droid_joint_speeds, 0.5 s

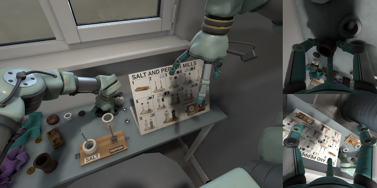R joints 120 63 -84 124 -113 139 103, 336 -303 333, 0 0 -100, 0 100 0, 142, tips 0 -82 147, 71 41 147, -71 41 147. L joints 95 -5 -126 69 -116 83 -78, 585 13 26, 25 29 -92, -61 -69 -38, 52, tips 0 28 147, 32 -17 147, -32 -17 148. Torso joints 327. Base. Head -21 44. Camera 102 -32 585, 67 -26 -70, -36 -93 0

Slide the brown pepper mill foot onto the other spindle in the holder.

[0.00, 0.00, 0.00, 0.01, 0.00, 0.00, 0.01, 0.00, 0.000, 0.000, 0.000, 0.000, 0.000, 0.000, 0.000, 0.000, 0.000, 0.23, 0.08, 0.07, 0.24, 0.06, 0.07, -0.04, 0.73, 0.000, -0.009, -0.003, 0.020, -0.007, 0.004, -0.020, -0.006, 0.003, 0.000, 0.000, 0.000, 0.000, 0.00, 0.00]
